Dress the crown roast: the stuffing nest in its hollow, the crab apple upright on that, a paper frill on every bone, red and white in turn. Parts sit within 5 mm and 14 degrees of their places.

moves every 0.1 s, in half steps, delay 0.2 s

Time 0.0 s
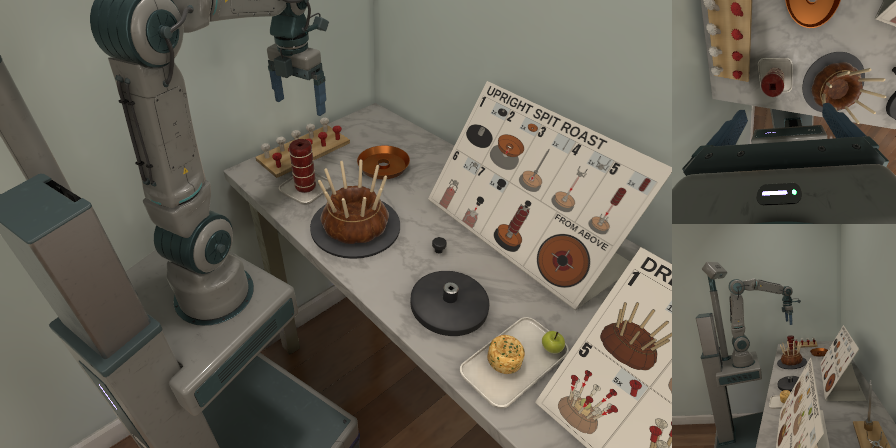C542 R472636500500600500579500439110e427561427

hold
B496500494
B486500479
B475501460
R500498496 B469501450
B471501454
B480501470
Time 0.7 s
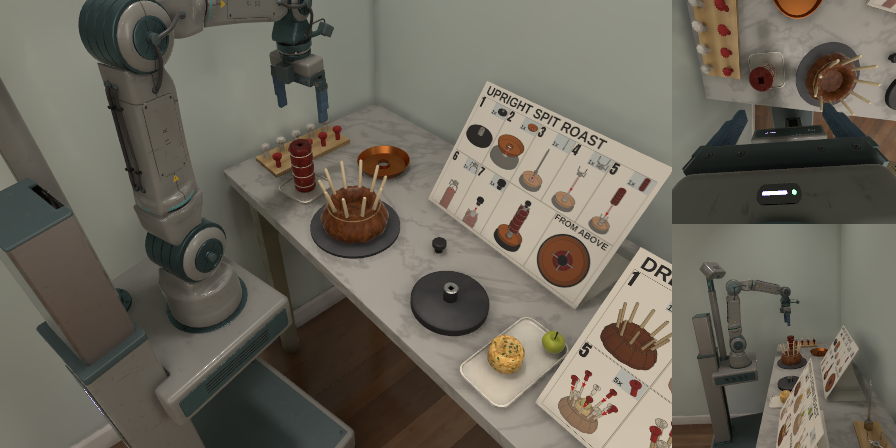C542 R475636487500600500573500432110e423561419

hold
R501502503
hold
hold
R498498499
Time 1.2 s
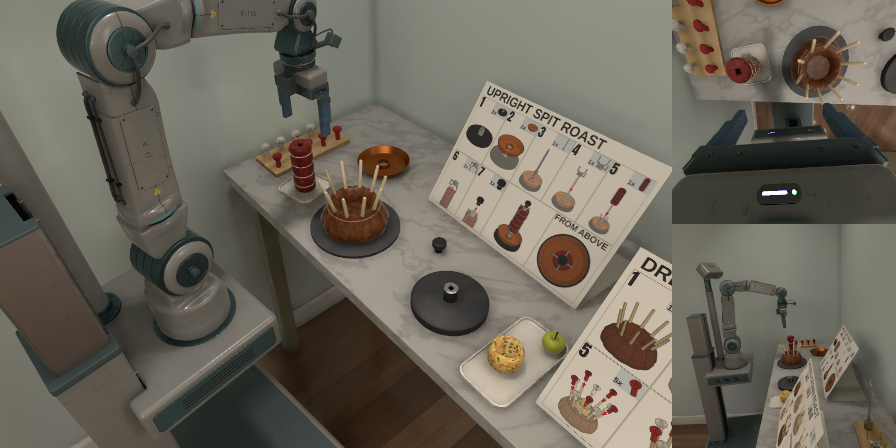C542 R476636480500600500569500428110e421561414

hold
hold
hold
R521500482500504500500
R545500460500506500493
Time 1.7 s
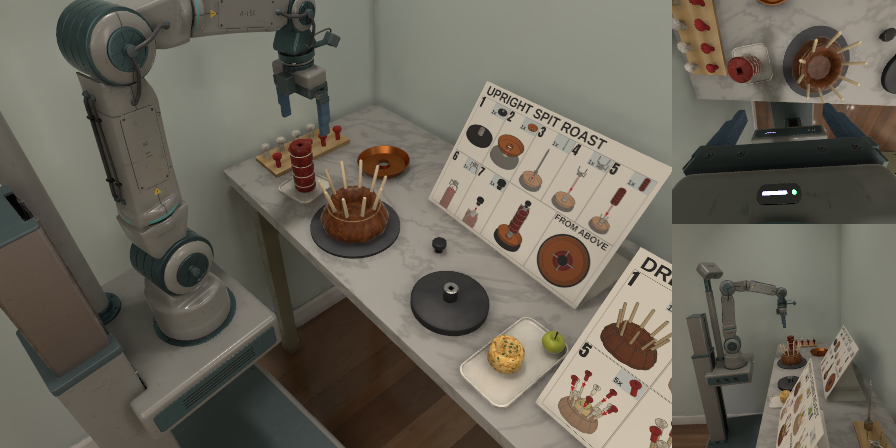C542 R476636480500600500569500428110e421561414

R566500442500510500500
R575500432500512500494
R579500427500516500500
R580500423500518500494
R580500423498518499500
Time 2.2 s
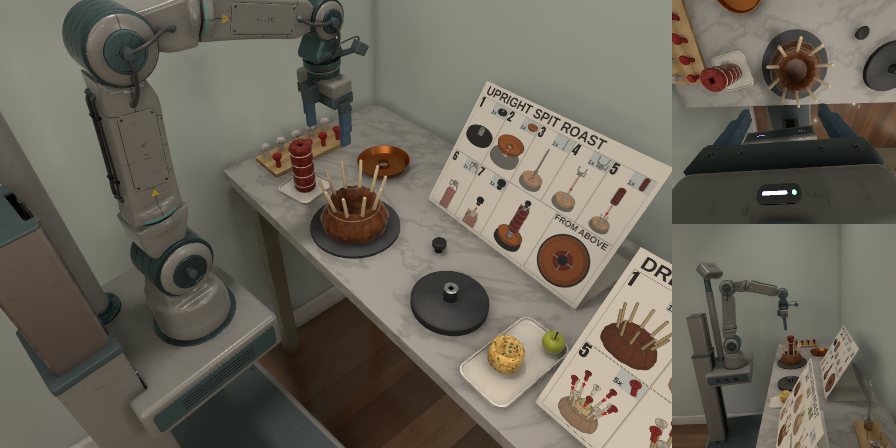C542 R492636465499600501562501421097e423561414

R578500423498518499493
R576500422498518499500
R574500421500520500494
R574500421501522498500
R575500419499522497500
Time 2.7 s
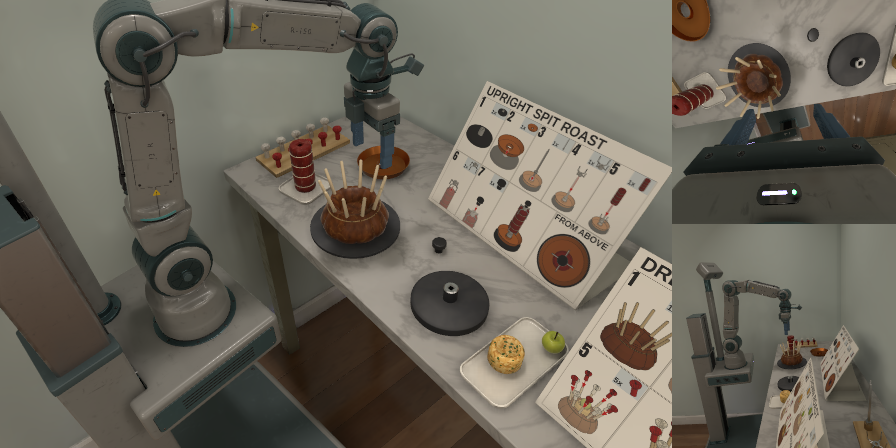C542 R512636444499600500548501412078e431562417

R573500419498520499500
R572502421500520500500
R573502419500520500500
R571502418500520500500
R569502418498520499500
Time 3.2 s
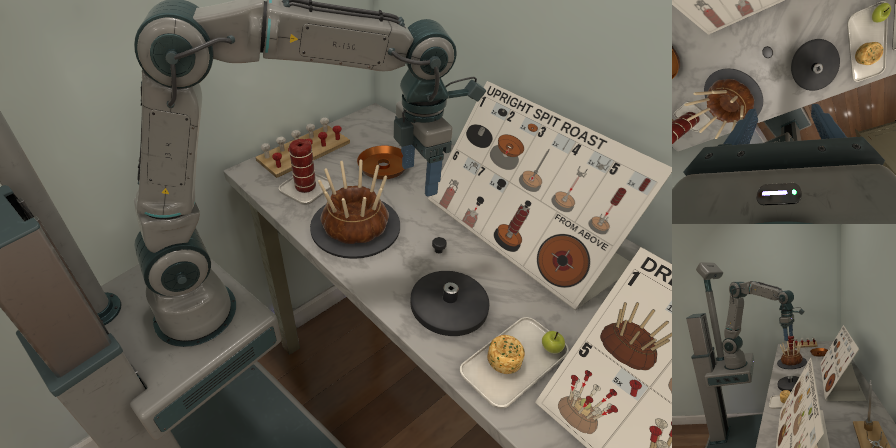C542 R532636423499600501530501404078e445566419

R569502418499518497500
R569502418501518498500
R568504415500518500500
R567504417500516500500
R564504420499512497500
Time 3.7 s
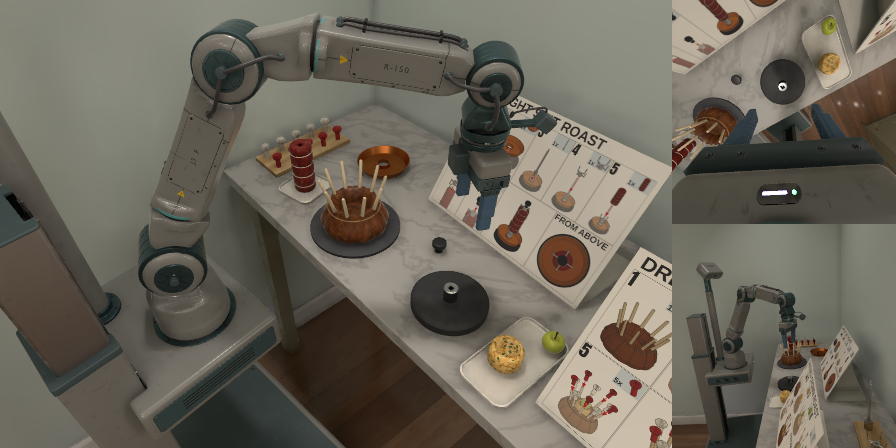C542 R550636400499600500513500401078e464574417

R552502433499510497500
R535502452500506500500
R518502477500504500500
R507502492
hold
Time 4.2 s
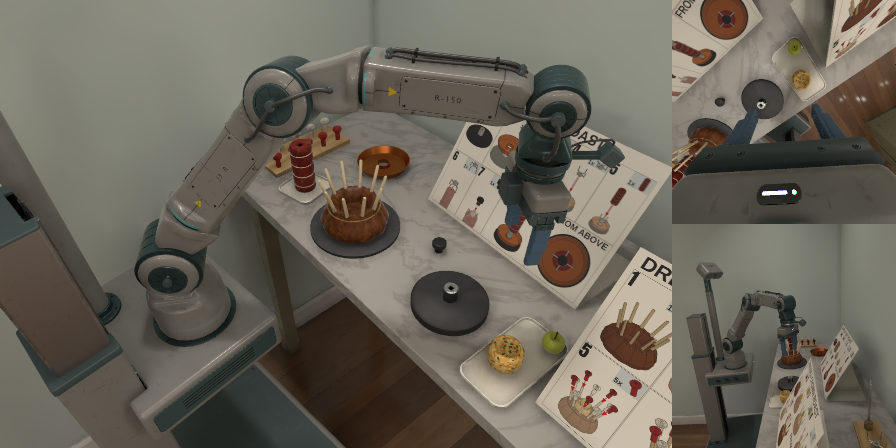C542 R562637385499600500505500400078e478583411

hold
hold
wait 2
R499498502
hold
hold
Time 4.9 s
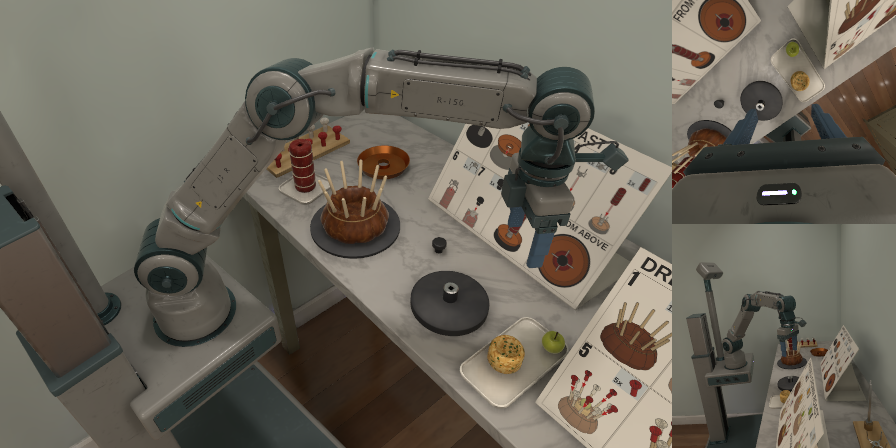C542 R562637385500600500505500400078e478583411

hold
R498524487
R497550472
R496574461
R495588458
R494596462
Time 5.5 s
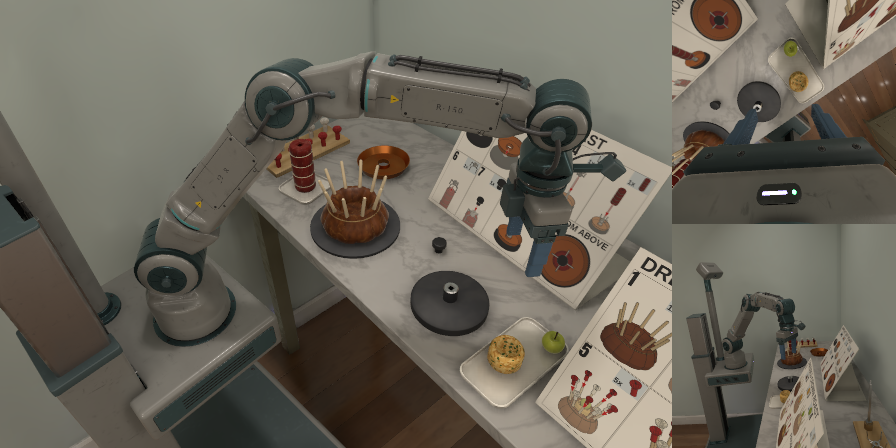C542 R561646380500600500504500400078e479584409

R494598468
R497600478
R499596485
R499576491
R497556497
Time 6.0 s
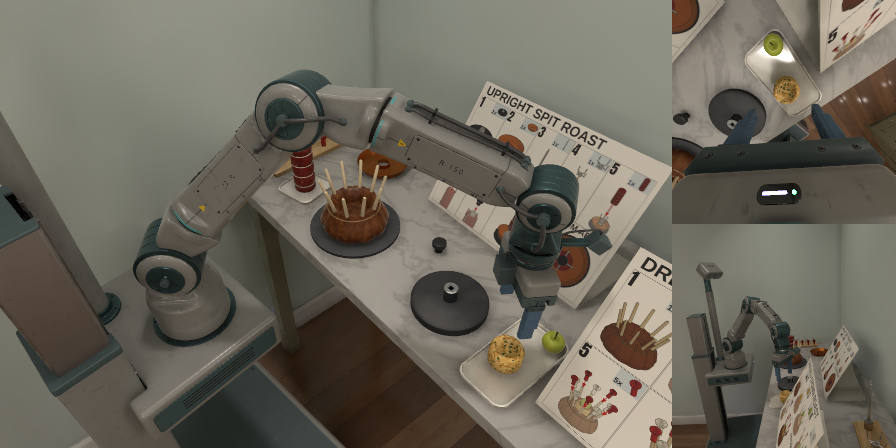C542 R560670373500600500504500400078e483588407

R498534499
R500520500
R500508500
R500502500
hold
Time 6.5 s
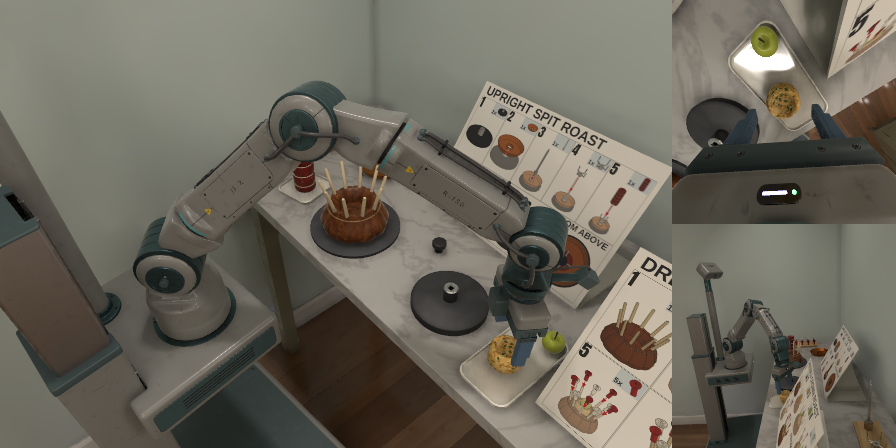C542 R560681372500600500504500400078e486590406

R500500500
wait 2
R500502500
R502506501
R501510503
R503512503500498500500
R502512501
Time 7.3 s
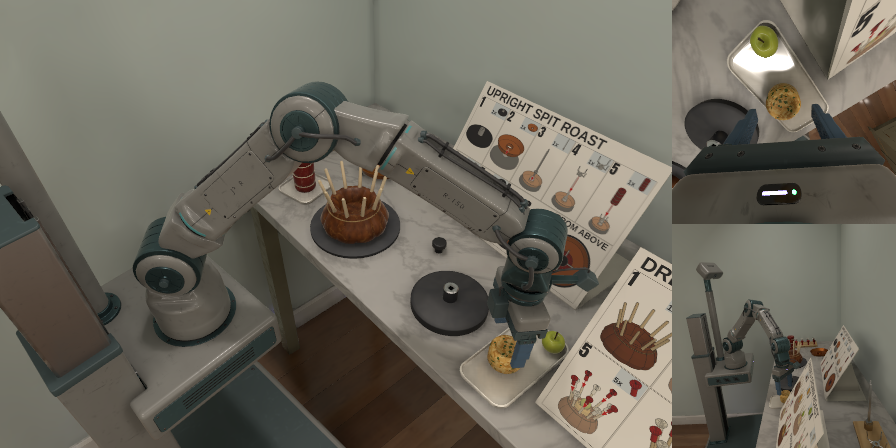C542 R560682372500600500504500400078e486591406

R501512498
R500512500
R499512502
R499512502
R500510500
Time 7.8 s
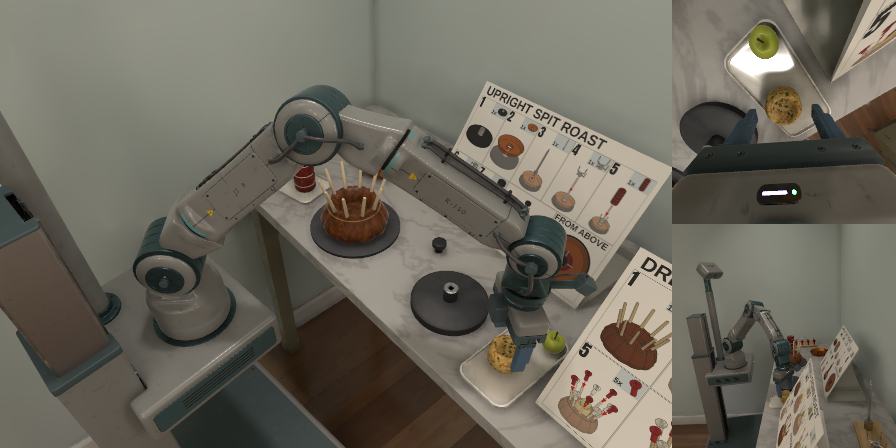C542 R560686372500600500505500400078e487592406

R500510500
R500512500
R500512500
R500510500
R500508500
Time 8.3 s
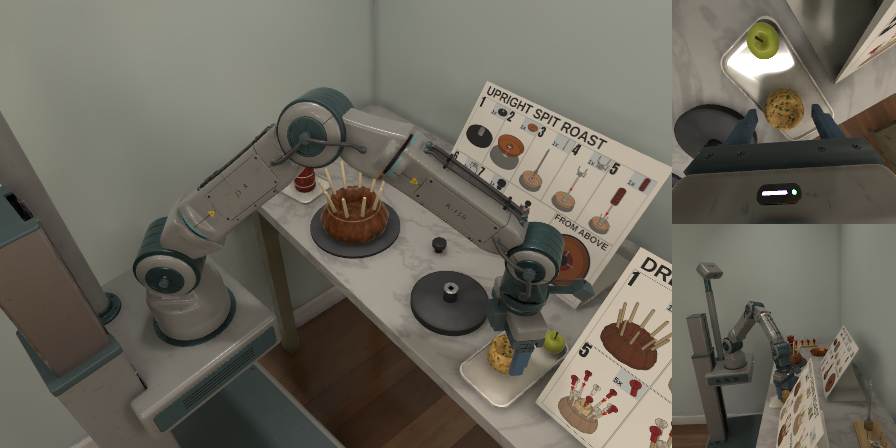C542 R560688372500600500505500400078e488593406

hold
hold
R500500500500500500473
hold
hold
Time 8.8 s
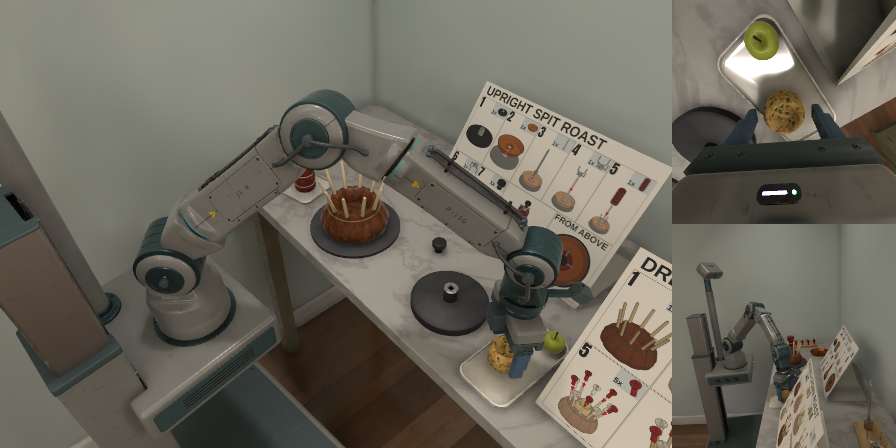C542 R560690372500600500505500400076e489593406

hold
hold
hold
R499470502e493490508
R496438505e479478512
R484416524
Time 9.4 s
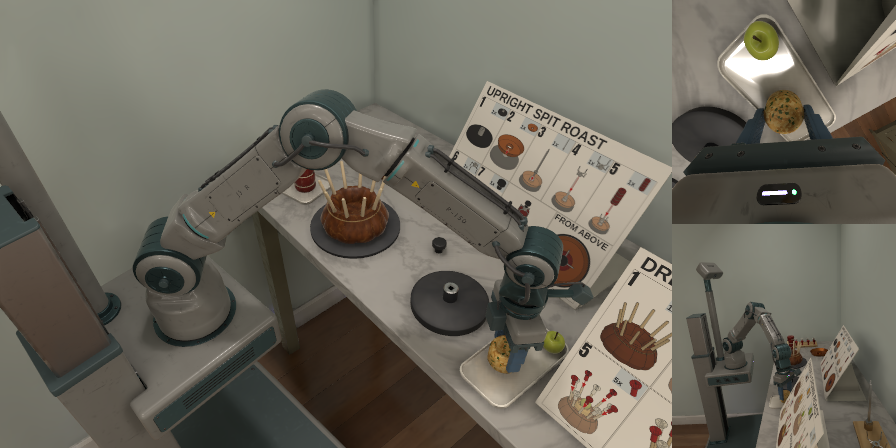C542 R560688372500600500505500400055e488593407

R469412542
R458416562
R451428572
R448440580
R445446583
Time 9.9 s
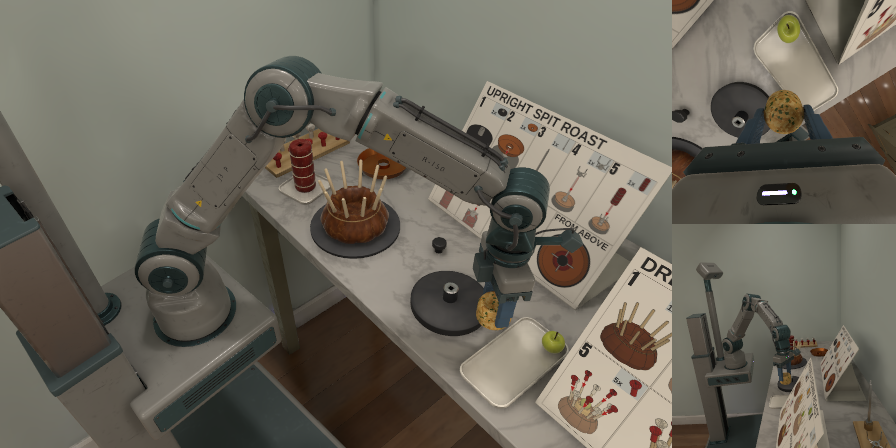C542 R552667385500600500505500400055e474580414

R445450585
R442454586
R441460588
R441464590
R441466590
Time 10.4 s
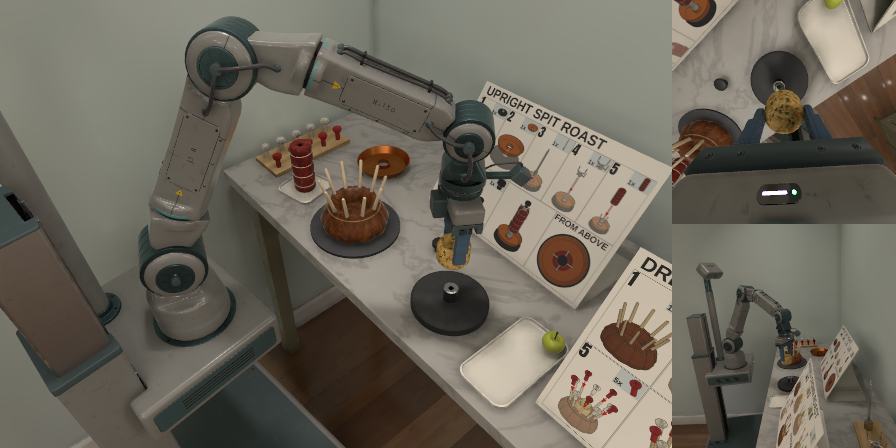C542 R537654408500600500505500400055e454569419

R441470590500500500500
R438474591
R438476593
R440480594
R440484594
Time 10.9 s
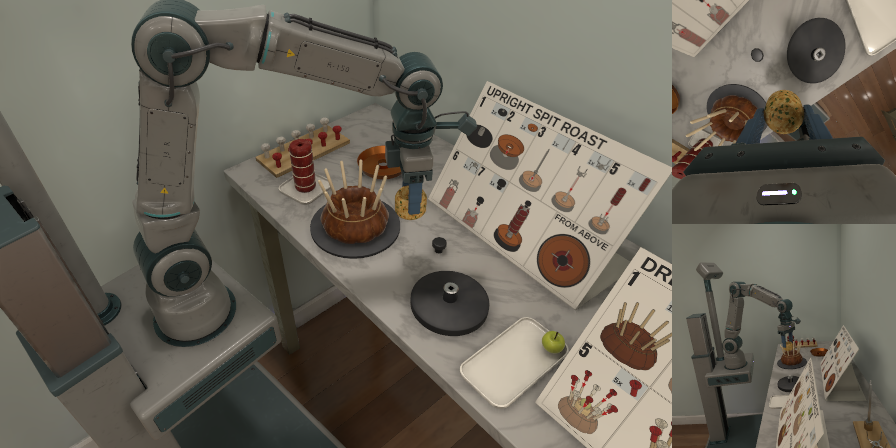C542 R522647432500600500505500400055e438564419

R438490593
R438496593
R440508592
R444520587
R458534562
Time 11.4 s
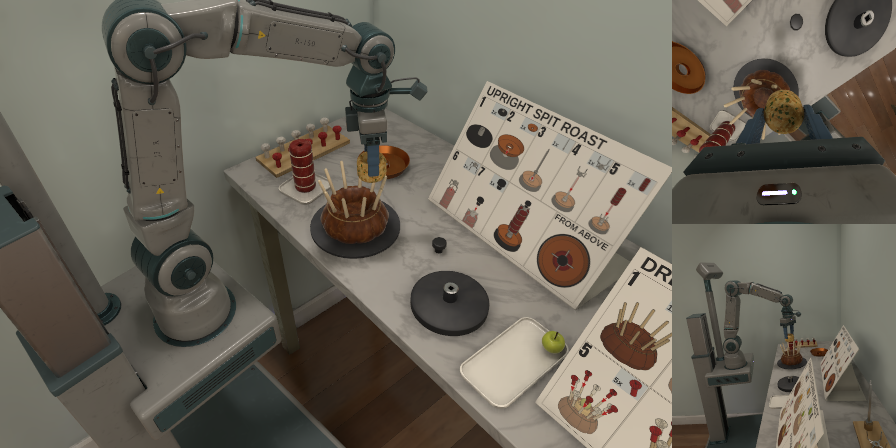C542 R506645457500600500505500400055e430562419

R475540536
R491534514
R497522503
R500510500
hold
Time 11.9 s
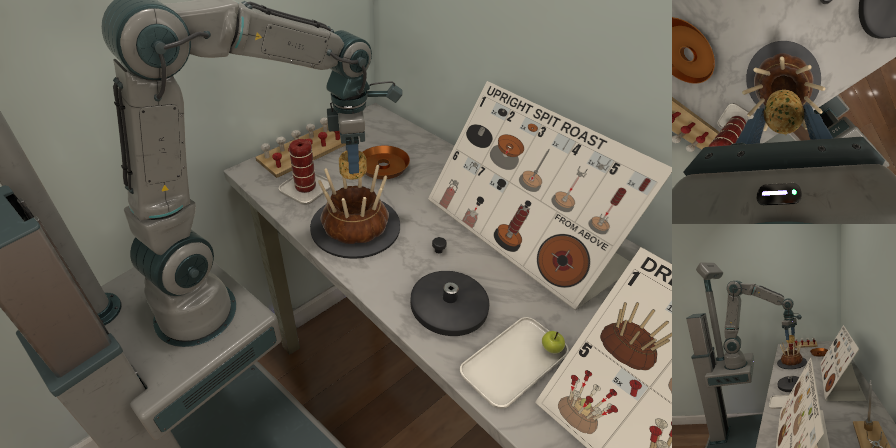C542 R499653467500600500505500400055e431563422

hold
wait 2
R498524499
R498550499
R498564499
R498564499
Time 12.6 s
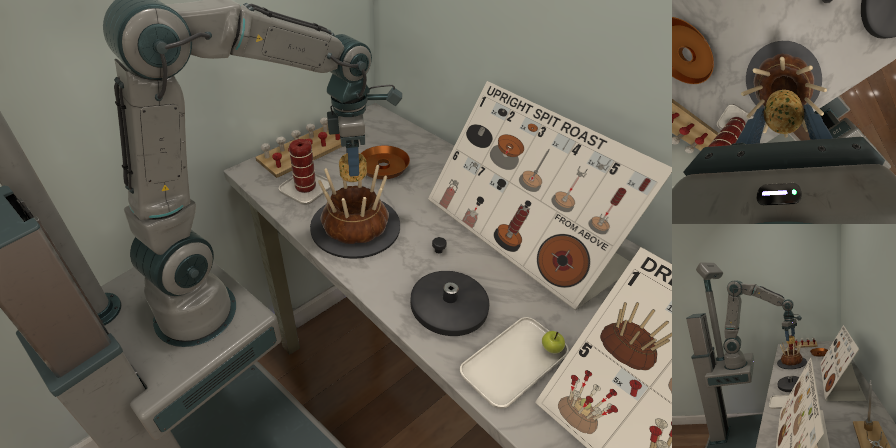C542 R499657467500600500505500400055e433563424

R498566499
R500564500
R500552500
R500536500
R500522500
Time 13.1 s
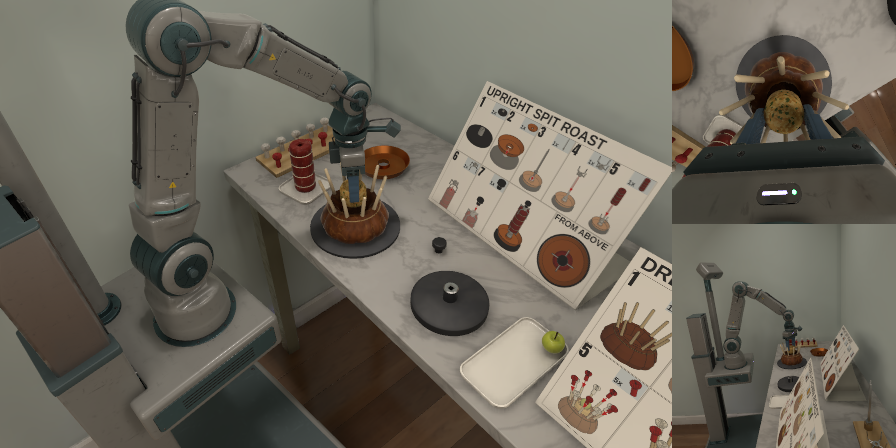C542 R499674467500600500505500400055e438565430

R500514500
R500506500
hold
hold
R500500500500500500510
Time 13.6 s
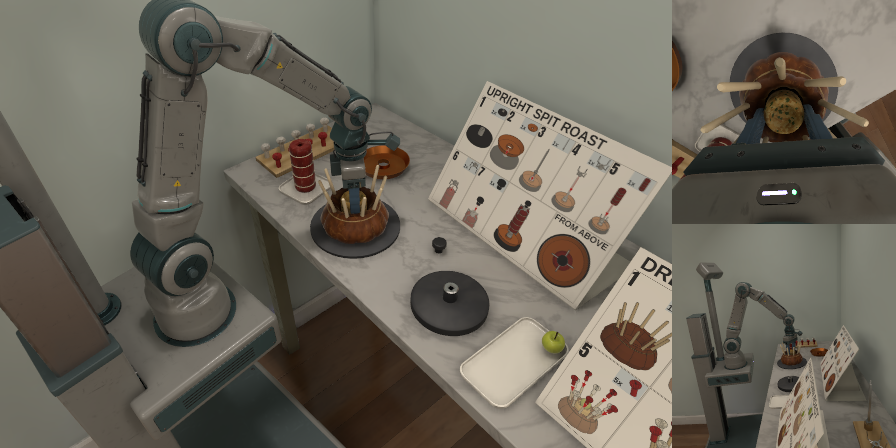C542 R499679467500600500505500400055e440566431

R500500500500500500508
hold
hold
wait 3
R500470500
R502436501500502500500
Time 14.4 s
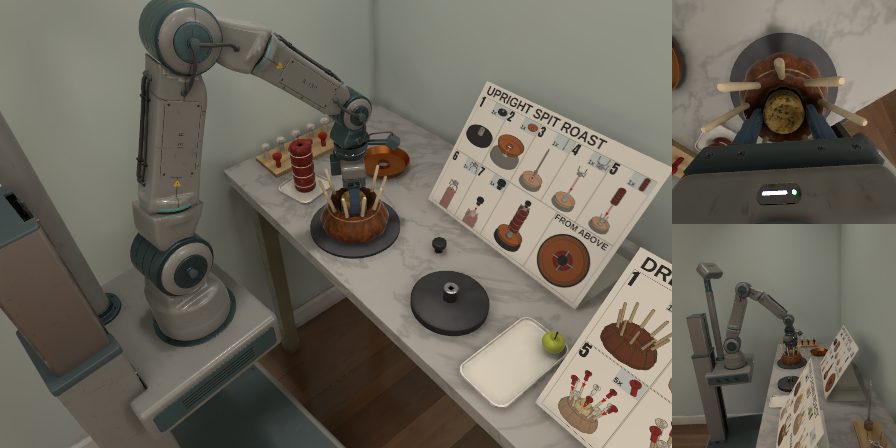C542 R499679467500600500505500400063e440566431

R510408495501506498500
R525400489499510497500
R549412474497514495500
R569434456497516495497
R582464437497518495500
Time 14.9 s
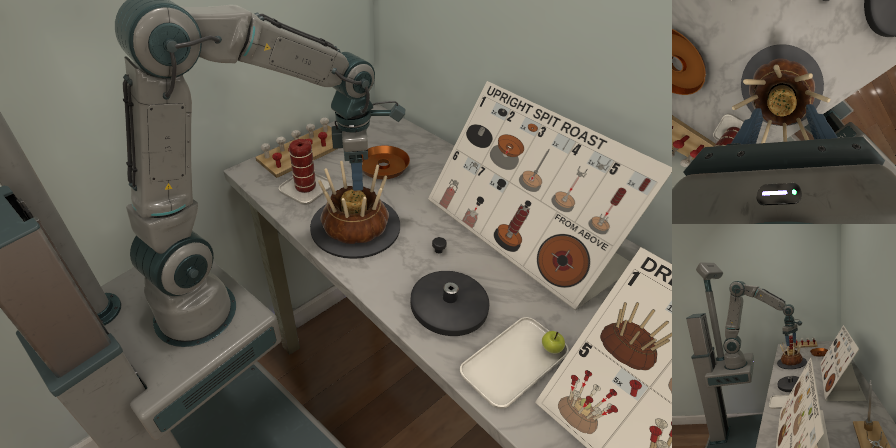C542 R504657464502600499498499400063e434563424

R586486425497520495500
R582502418498522493500
R579510414496524492497
R577516414496524492500
R577520414497524491500
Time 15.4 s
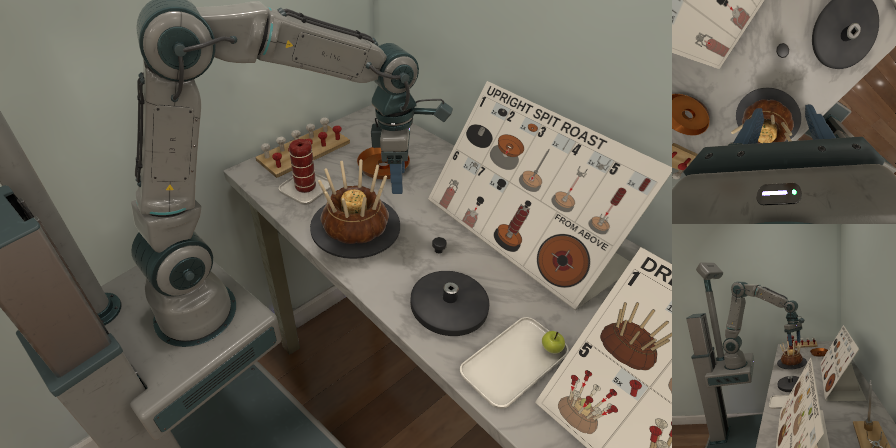C542 R526654444507600496479498402057e442565425

R575522413497526491500
R575522413496526492500
R575522413496526492500
R577522414497526491500
R576520416497524491500
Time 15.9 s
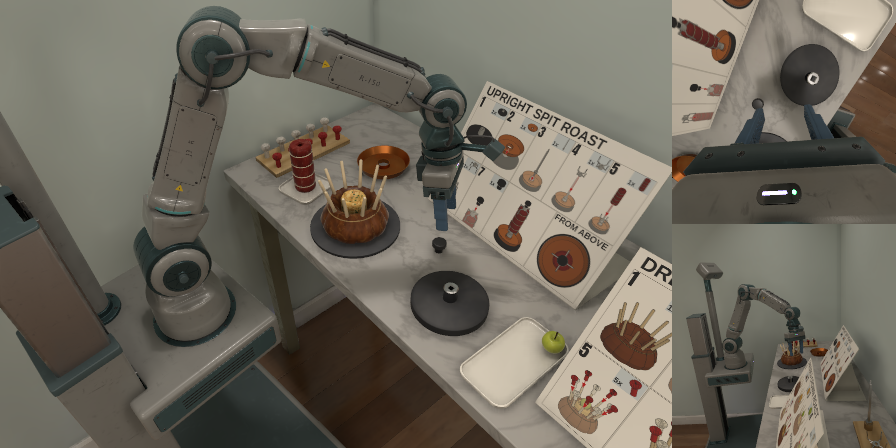C542 R546659421512599491457497410057e456571426

R578522416496524492500
R578526416496524492500
R576530418496522492500
R573534419497522491500
R571542420499520491500
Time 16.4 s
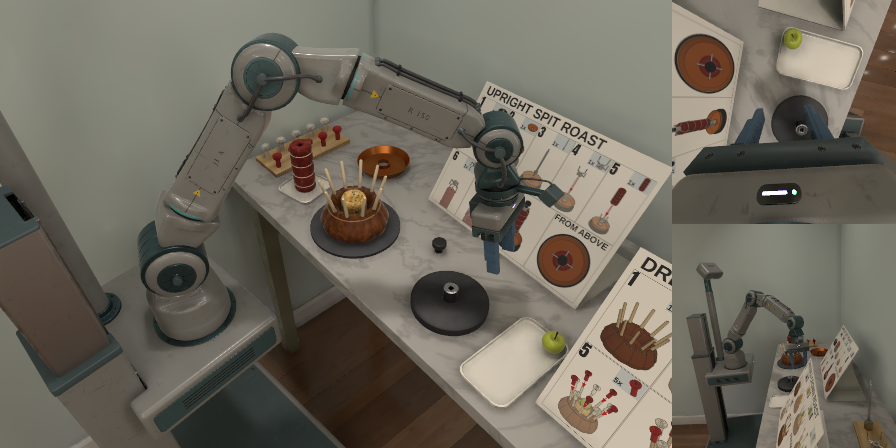C542 R566665398515598485438498422057e475582424

R567550423498518493500
R561558430497516495500
R542558451497512495500
R524552472499508496500
R510536489
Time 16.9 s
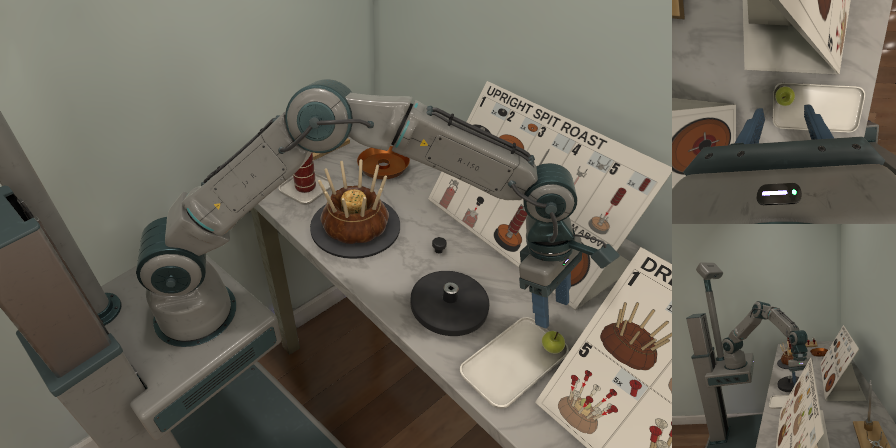C542 R582679379517596480426499433057e491598417

R503524497
R500510500
hold
R499502502
hold
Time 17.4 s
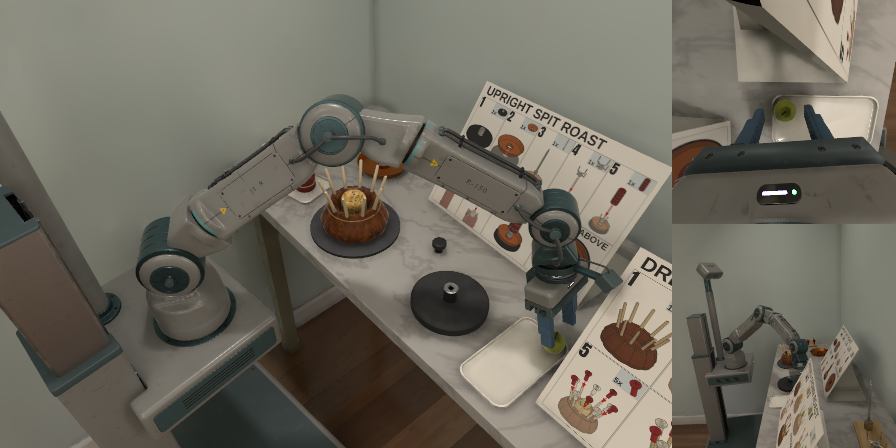C542 R583684377518596480425500434057e494600417

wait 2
R498502499
R498506499
R498510499
R498512499
R500512500
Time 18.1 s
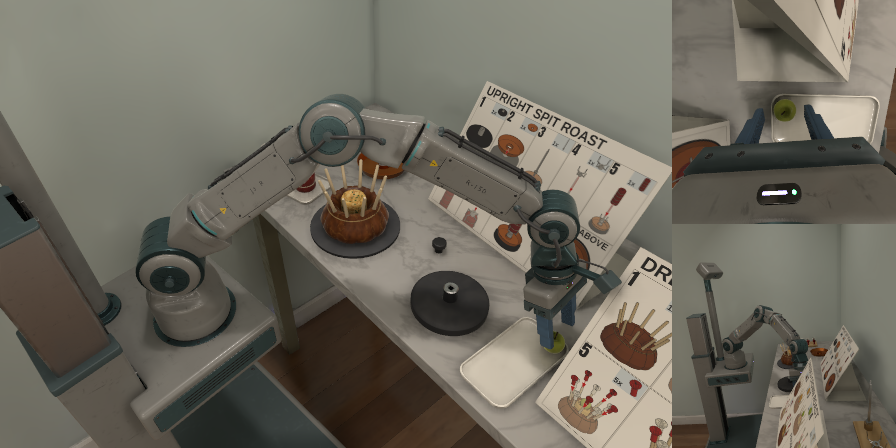C542 R583686377518596480425500434057e494601417

R500510500
R500510500
R500510500
R500512500
R500512500
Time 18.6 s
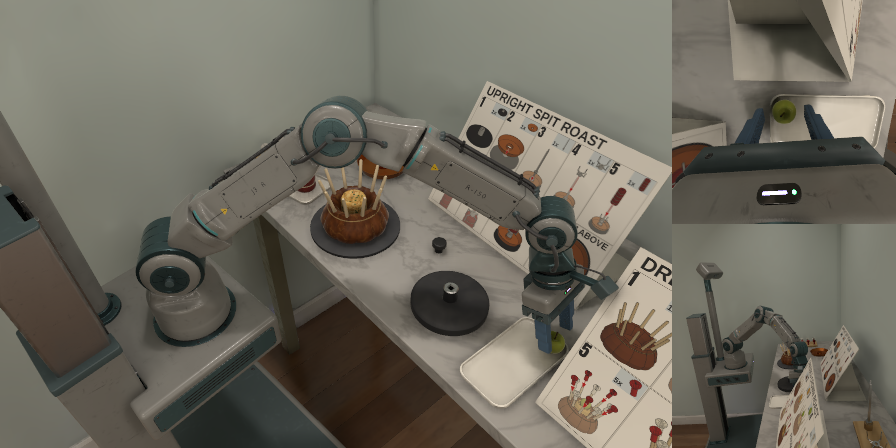C542 R583689377518596479425500434057e494602417

R500512500
R500510500
R500512500
R500510500
R500508500
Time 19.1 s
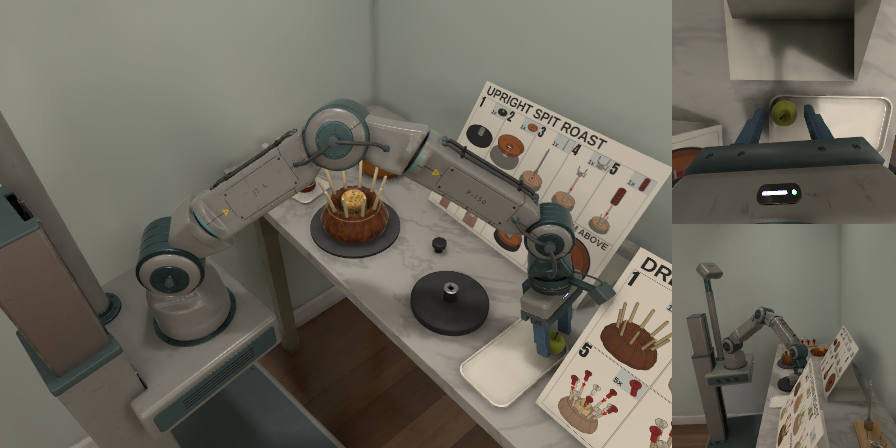C542 R583692377518596479425500434057e495603417

R498504499
hold
R500500500
R500500500500500500475
hold
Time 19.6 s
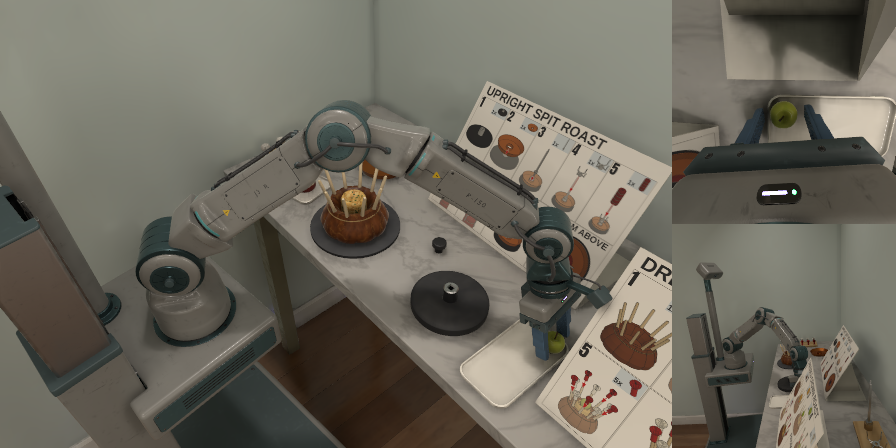C542 R583693377518596480425500434057e496603417

R500500500
hold
hold
R500500500500500500496
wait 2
R499470502
R494440504
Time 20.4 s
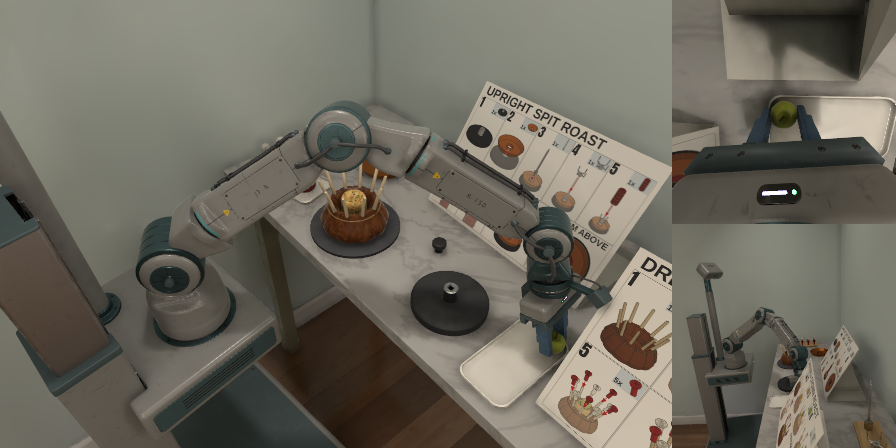C542 R583693377518596480425500434036e496603417

R479420520500496500500
R464418539500492500500
R450422555500488500500
R439434564499488502500
R433446569499488502500
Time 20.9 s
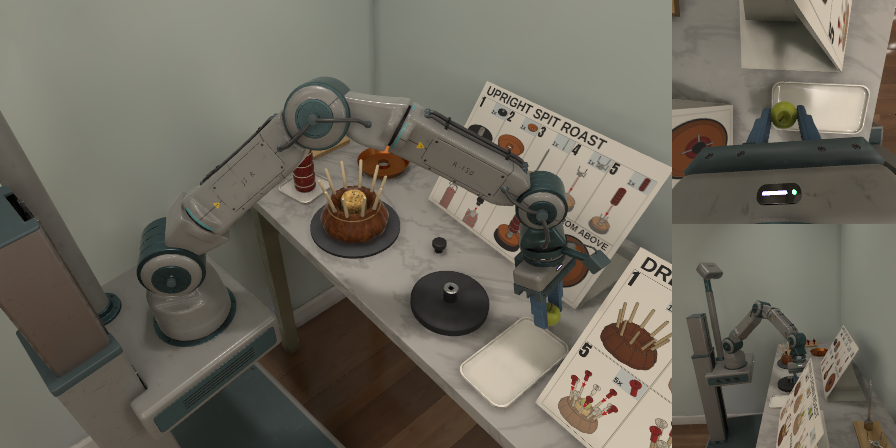C542 R576675385520596481429501430036e485590421

R432452572499488502500
R429458574500486500500
R429462574500486500500
R429466575499486502500
R428468577499486502500
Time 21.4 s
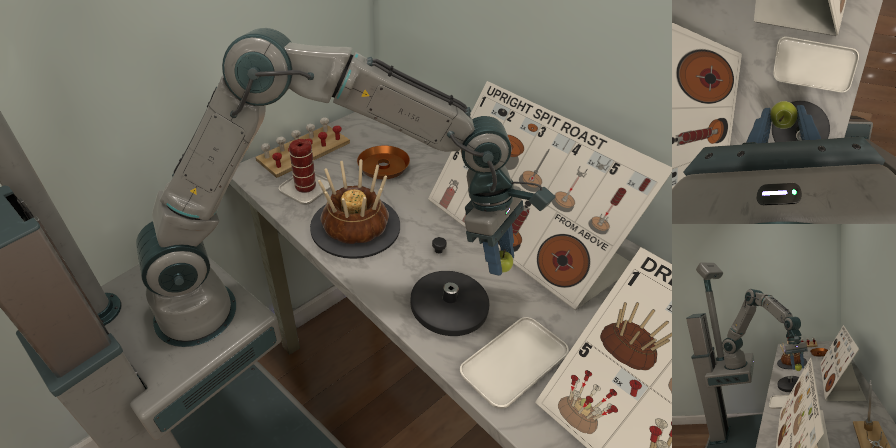C542 R558662404522596483438501422036e464575427

R426472577500486500500
R426474577500484500500
R426476579499484502500
R426480579499486502500
R426482579500486500500
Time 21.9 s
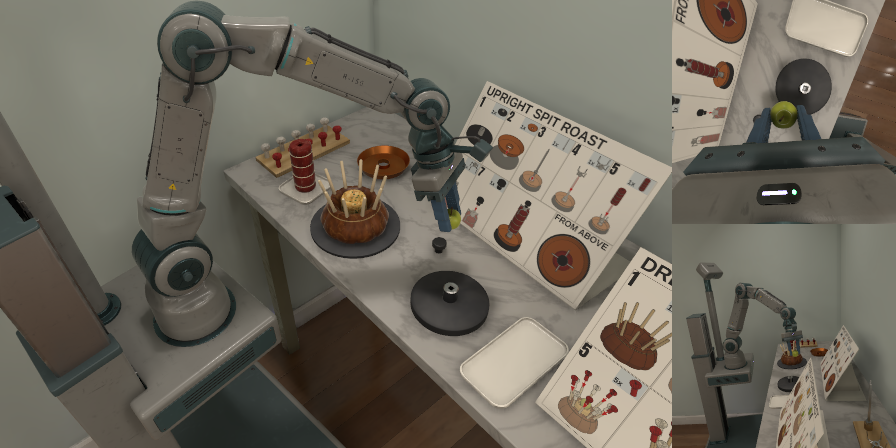C542 R539655425524596486449500414036e443566425

R426484579502486501500
R426488579502486501500
R426492579499486502500
R423494580499486502500
R423500580500488500500
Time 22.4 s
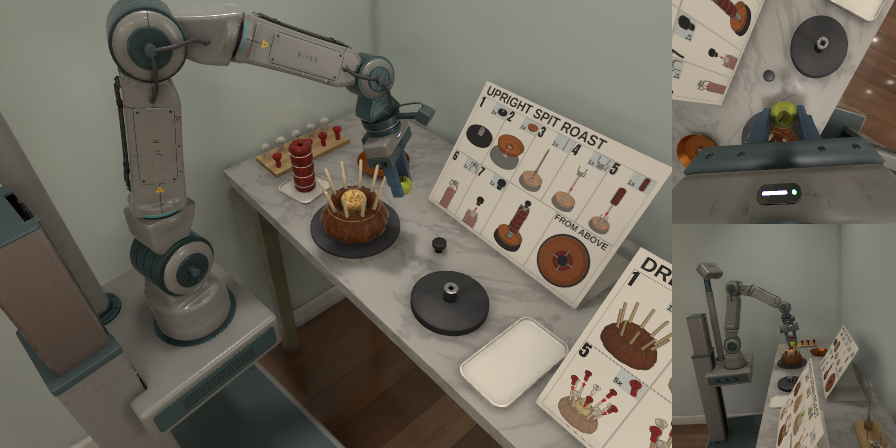C542 R519652446526596489461500408036e430562419

R426508577500490500500
R432518572500490500500
R450530555502492501500
R468536532
R487530513501498503500
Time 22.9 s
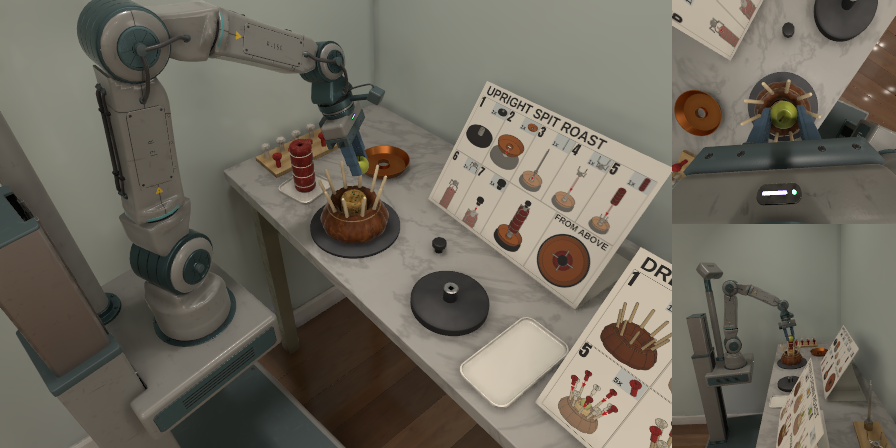C542 R501655465527596491470500405036e425561418

R497520503
R500510500
hold
hold
hold
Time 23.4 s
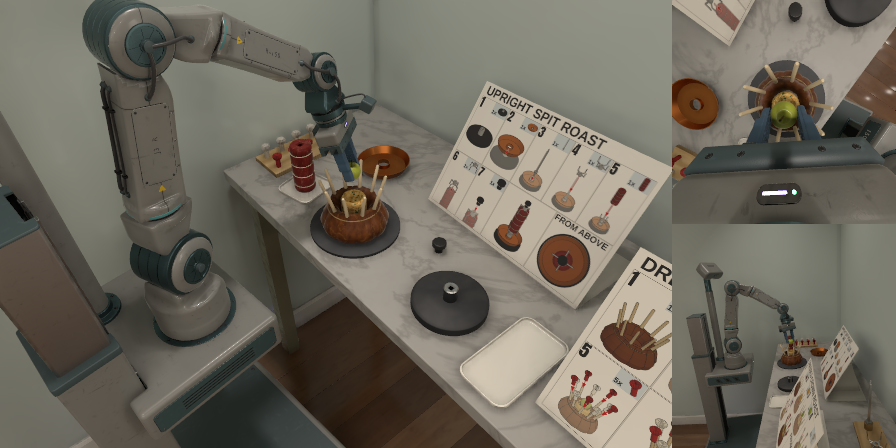C542 R499660467526596492471500404036e426562420

hold
R501520498
R501542496
R501554498
R501550498
R500540500
R500528500
